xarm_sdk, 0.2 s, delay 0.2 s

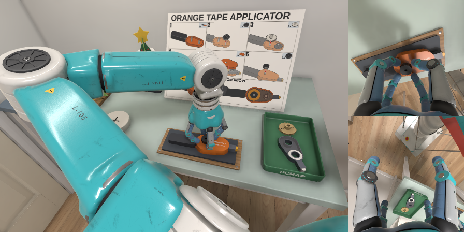R 286 43 152, 0 0 -100, 0 100 0, 126, tips 0 -73 123, 72 0 123, 0 72 123, -72 0 123. L 320 417 48, 0 1 -100, 69 -73 0, 34, tips 0 24 123, 23 0 123, 0 -24 123, -24 0 123. Camera 17 249 465, 55 49 -68, 57 -81 -12
right.set_servo_cartesian([286.5, 43.2, 151.7, 180.0, -0.1, -180.0])
right.set_gripper_position(850)
right.move_thumb(0.0, -72.5, 123.2)
right.move_index(72.4, 0.0, 123.3)
right.move_middle(0.0, 72.4, 123.3)
right.move_ring(-72.4, 0.0, 123.3)
left.set_servo_cartesian([319.6, 416.9, 47.9, -179.7, -0.3, 43.3])
left.set_gripper_position(229)
left.move_thumb(0.0, 23.6, 122.7)
left.move_index(23.4, 0.0, 122.6)
left.move_middle(0.0, -23.8, 122.7)
left.move_ring(-24.0, 0.0, 122.7)

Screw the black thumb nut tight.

right.set_servo_cartesian([286.4, 43.1, 151.7, 180.0, -0.1, -180.0])
left.set_servo_cartesian([319.1, 416.4, 47.9, -180.1, -0.5, 94.9])
left.set_gripper_position(227)
left.move_thumb(0.0, 23.4, 122.7)
left.move_index(23.5, 0.0, 122.5)
left.move_middle(0.0, -23.3, 122.6)
left.move_ring(-23.5, 0.0, 122.6)
